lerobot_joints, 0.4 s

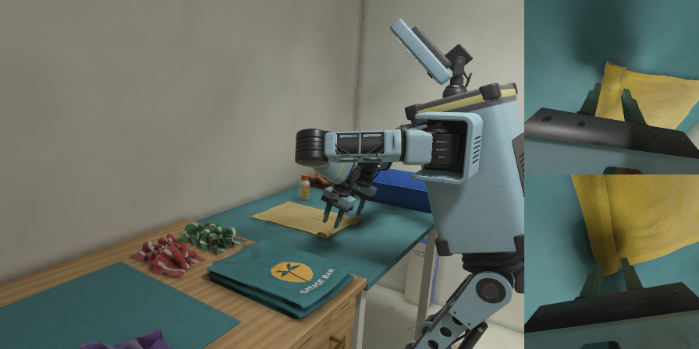R joints 97 28 -104 114 -123 78 3, 426 -90 856, 25 -2 -97, 97 0 25, 35. L joints 106 28 -115 116 61 -69 8, 423 103 857, 25 0 -97, 97 1 25, 37. Torso joints 467. Base. Camera -260 1378 1381, 60 -76 -24, -78 -63 2
{"right_j1.pos": 96.7, "right_j2.pos": 28.1, "right_j3.pos": -103.6, "right_j4.pos": 113.8, "right_j5.pos": -122.7, "right_j6.pos": 78.4, "right_j7.pos": 2.6, "right_grip.pos": 31, "left_j1.pos": 106.4, "left_j2.pos": 28.1, "left_j3.pos": -114.9, "left_j4.pos": 116.0, "left_j5.pos": 60.6, "left_j6.pos": -69.1, "left_j7.pos": 7.6, "left_grip.pos": 34, "t1.pos": 466.6, "forward.pos": 0.0, "left.pos": 0.0, "turn_left.pos": 0.0}

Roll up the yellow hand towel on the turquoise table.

{"right_j1.pos": 95.9, "right_j2.pos": 27.5, "right_j3.pos": -102.6, "right_j4.pos": 110.5, "right_j5.pos": -117.7, "right_j6.pos": 77.1, "right_j7.pos": -1.3, "right_grip.pos": 47, "left_j1.pos": 105.6, "left_j2.pos": 27.0, "left_j3.pos": -114.0, "left_j4.pos": 110.8, "left_j5.pos": 66.7, "left_j6.pos": -67.6, "left_j7.pos": 1.8, "left_grip.pos": 45, "t1.pos": 466.5, "forward.pos": 0.1, "left.pos": -0.1, "turn_left.pos": 0.0}
